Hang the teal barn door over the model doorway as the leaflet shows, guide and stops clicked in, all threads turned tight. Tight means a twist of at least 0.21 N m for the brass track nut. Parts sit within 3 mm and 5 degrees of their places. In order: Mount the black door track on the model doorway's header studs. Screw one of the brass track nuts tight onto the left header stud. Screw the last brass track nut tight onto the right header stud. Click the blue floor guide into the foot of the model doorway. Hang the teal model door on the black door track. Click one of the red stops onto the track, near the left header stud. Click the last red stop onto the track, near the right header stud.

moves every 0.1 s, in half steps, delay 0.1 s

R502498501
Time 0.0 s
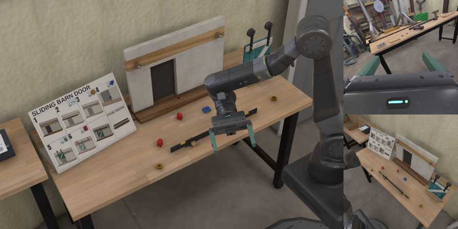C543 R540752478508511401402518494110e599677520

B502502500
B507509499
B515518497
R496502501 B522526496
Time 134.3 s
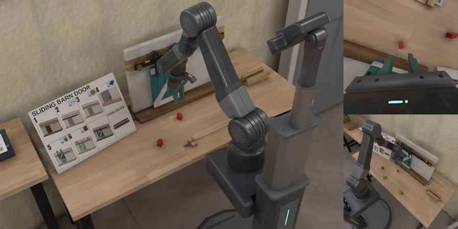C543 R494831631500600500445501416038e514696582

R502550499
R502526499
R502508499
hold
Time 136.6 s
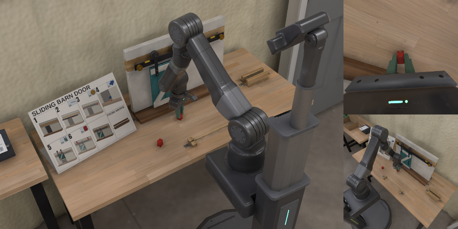C543 R494855631500600500447500415017e504711594

R499434498
R502408499
R502396499
R502392499
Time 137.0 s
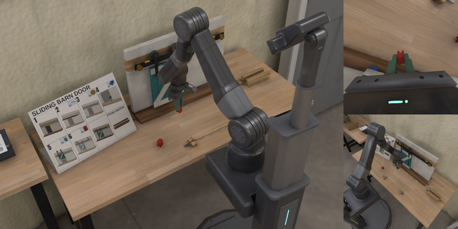C543 R494839631500600501447501415017e509703588

R502392499
R496392501500494500500
R486394504500486500500
R463398510501466502500
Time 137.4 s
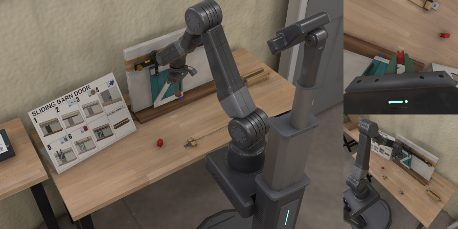C543 R493815631500600501450501413017e520689576

R442400515502448501500
R432402516504440501500
R430404516504438501500
R430402518502438501500
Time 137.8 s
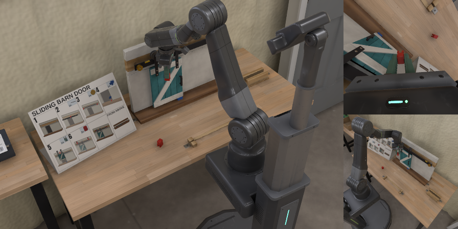C543 R480793634498600503487502401017e523684568

R433406520502438501500
R436422525502440499500
R440444530501444498500
R455476534497456495500
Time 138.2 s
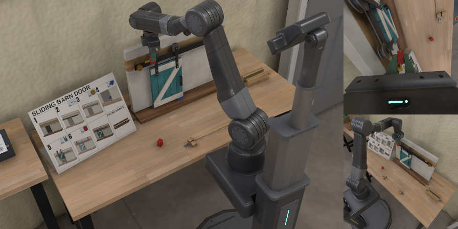C543 R465774639498600503534504406017e520685567

R475502531495470495500
R490508519497484497500
hold
hold
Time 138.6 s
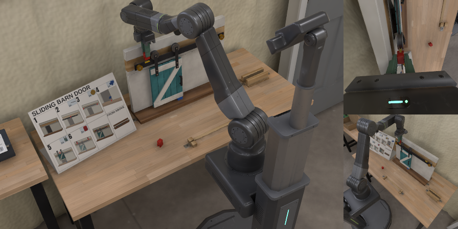C543 R460774645501600500552500415017e513691573

hold
R504508499
R504516501502502499500
R504516501
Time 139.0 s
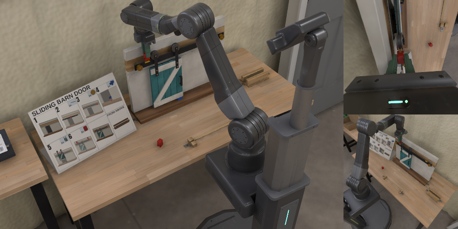C543 R460775645501600500552500414017e513691573

R504514499
R504514499
R502514499
R501512498
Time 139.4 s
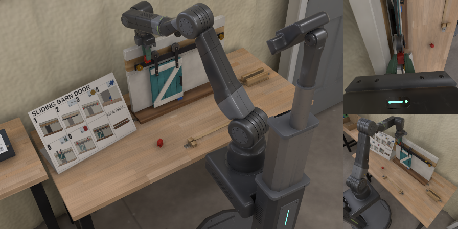C543 R460779645501600501551501414017e513692573

R501510498
R499510496
R497510495498500501500
R494510493
